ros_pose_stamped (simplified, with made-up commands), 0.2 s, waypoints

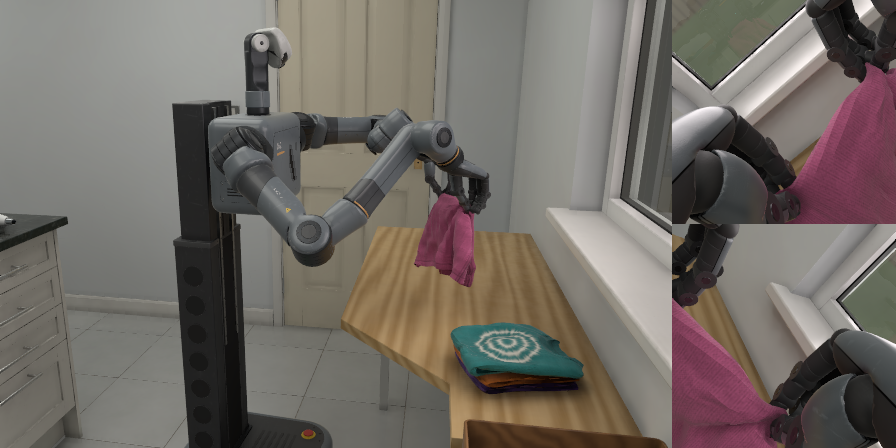R 614 -76 296, 11 10 -99, 72 68 15, 0, tips 16 46 121, 25 59 126, 6 52 123, -13 49 121. L 543 59 296, 12 0 -99, -99 -1 -12, 0, tips 18 -44 121, 25 -59 126, 6 -59 125, -13 -50 121. Base. Camera 626 -1461 614, -23 94 -26, 97 24 0
right_pose: {position: {x: 0.6135, y: -0.0764, z: 0.2965}, orientation: {x: 0.394, y: 0.916, z: 0.067, w: 0.029}}
right_gripper: {position: 0.0000}
right_thumb: {thumb_x: 0.0163, thumb_y: 0.0456, thumb_z: 0.1206}
right_index: {index_x: 0.0245, index_y: 0.0588, index_z: 0.1255}
right_middle: {middle_x: 0.0056, middle_y: 0.0516, middle_z: 0.1231}
right_ring: {ring_x: -0.0128, ring_y: 0.0495, ring_z: 0.1212}
left_pose: {position: {x: 0.5426, y: 0.0592, z: 0.2965}, orientation: {x: -0.708, y: 0.703, z: -0.043, w: 0.045}}
left_gripper: {position: 0.0000}
left_thumb: {thumb_x: 0.0175, thumb_y: -0.0437, thumb_z: 0.1212}
left_index: {index_x: 0.0245, index_y: -0.0589, index_z: 0.1256}
left_middle: {middle_x: 0.0056, middle_y: -0.0589, middle_z: 0.1254}
left_ring: {ring_x: -0.0129, ring_y: -0.0502, ring_z: 0.1209}
base: {forward: 0.0000, left: 0.0000, turn_left: 0.000}

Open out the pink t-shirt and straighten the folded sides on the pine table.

right_pose: {position: {x: 0.5955, y: -0.0769, z: 0.2914}, orientation: {x: 0.397, y: 0.915, z: 0.064, w: 0.027}}
right_thumb: {thumb_x: 0.0221, thumb_y: 0.0751, thumb_z: 0.1031}
right_index: {index_x: 0.0226, index_y: 0.0329, index_z: 0.1139}
right_middle: {middle_x: 0.0056, middle_y: 0.0439, middle_z: 0.1185}
right_ring: {ring_x: -0.0129, ring_y: 0.0500, ring_z: 0.1212}
left_pose: {position: {x: 0.5316, y: 0.0622, z: 0.2924}, orientation: {x: -0.687, y: 0.725, z: -0.036, w: 0.034}}
left_thumb: {thumb_x: 0.0226, thumb_y: -0.0751, thumb_z: 0.1032}
left_index: {index_x: 0.0225, index_y: -0.0326, index_z: 0.1133}
left_middle: {middle_x: 0.0056, middle_y: -0.0452, middle_z: 0.1189}
left_ring: {ring_x: -0.0131, ring_y: -0.0515, ring_z: 0.1209}
